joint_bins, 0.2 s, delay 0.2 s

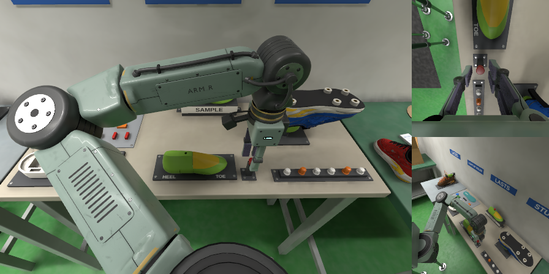R joints -68 104 66 132 -116 -98 5, 547 -6 77, 1 0 -100, 95 30 1, 34. Torso joints 560. Base. Head 17 47. Camera 232 23 469, 65 20 -73, 29 -96 0

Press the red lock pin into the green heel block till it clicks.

128 128 128 128 128 128 128 0 128 128 128 128 128 128
